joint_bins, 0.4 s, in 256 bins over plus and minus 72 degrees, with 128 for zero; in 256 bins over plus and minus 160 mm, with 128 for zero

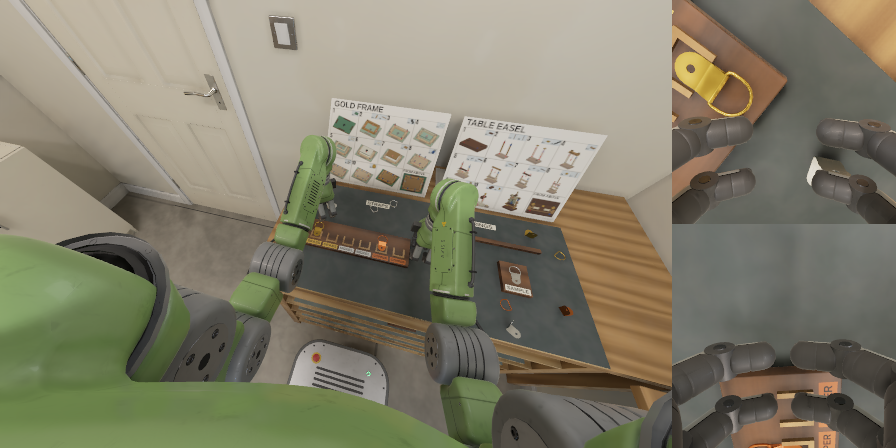R joints -6 -20 79 54 120 148 -51, 479 -152 875, 0 0 -100, -100 4 0, 8, tips 18 -12 130, 18 12 130, -18 12 131, -18 -12 131. L joints -2 6 56 52 119 148 -22, 558 185 874, 0 1 -100, 80 60 0, 36, tips 18 26 130, 18 -26 130, -18 -26 130, -18 26 130. Torso joints 671. Base. Camera 102 18 1506, 54 14 -83, 25 -97 0

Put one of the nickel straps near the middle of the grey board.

128 128 128 128 128 128 128 16 128 128 128 128 128 128 128 128 128 128 128 128 128 139 110 138 121 135 189 73 128 128 128 128 128 128 128 128 128 128 128 128 128 128 128 128
